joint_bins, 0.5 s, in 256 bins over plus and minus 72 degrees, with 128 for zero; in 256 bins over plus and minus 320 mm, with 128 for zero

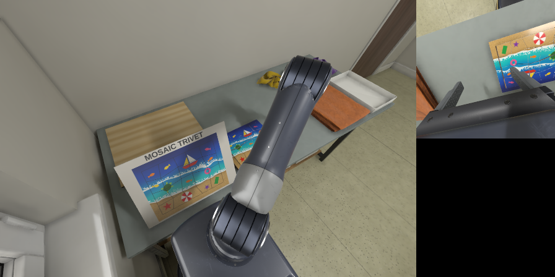R joints 58 61 51 -3 69 122, 365 -515 950, -6 -1 -100, -2 100 0, 110. Torso joints 572. Base. Head -29 53. Camera 5 115 1590, 53 -29 -80, -48 -88 0

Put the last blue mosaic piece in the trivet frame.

133 128 130 132 124 122 254 128 128 128 128 128 128
